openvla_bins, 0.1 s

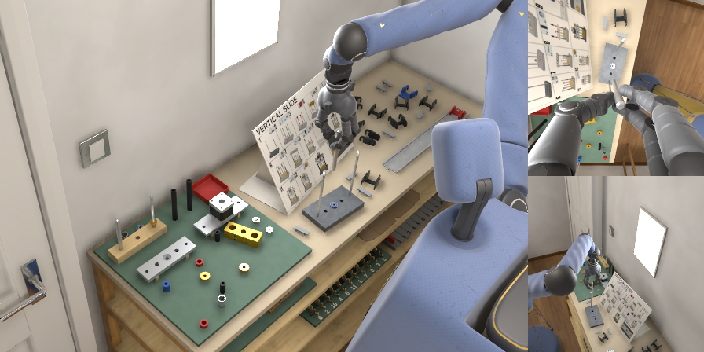R 201 -98 1846, 5 75 66, 79 38 -49, 0, tips 0 -11 176, 15 14 178, -15 4 175. Base. Camera 2334, 6 -73 -68

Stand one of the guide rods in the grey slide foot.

127 141 141 128 128 128 0 128 128 128 128 128 128 128 128 128 128 128 128
